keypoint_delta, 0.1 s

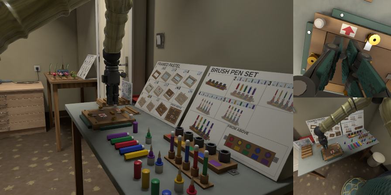R -164 247 1081, 1 100 0, 46 0 -89, 11. Camera 1124, 0 21 98, 100 -2 0

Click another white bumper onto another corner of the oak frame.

R441501497503500489493500509
